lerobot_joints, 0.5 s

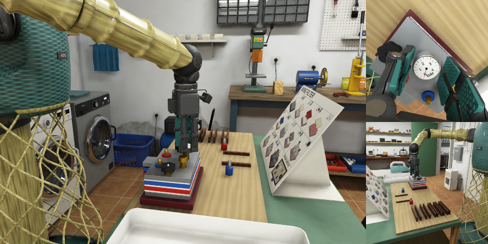R joints 97 50 66 109 88 72 35, 701 -237 1004, 1 -1 -100, 39 -92 1, 47. Torso joints 810. Base. Camera 793 -949 1266, -14 95 -27, 99 14 0
{"j1.pos": 97.4, "j2.pos": 50.3, "j3.pos": 66.3, "j4.pos": 109.1, "j5.pos": 87.8, "j6.pos": 71.9, "j7.pos": 35.2, "grip.pos": 42, "t1.pos": 809.7, "forward.pos": 0.0, "left.pos": 0.0, "turn_left.pos": 0.0}

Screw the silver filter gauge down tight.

{"j1.pos": 97.4, "j2.pos": 50.1, "j3.pos": 65.8, "j4.pos": 108.9, "j5.pos": 87.9, "j6.pos": 71.3, "j7.pos": -24.0, "grip.pos": 42, "t1.pos": 813.8, "forward.pos": 0.0, "left.pos": 0.0, "turn_left.pos": 0.0}
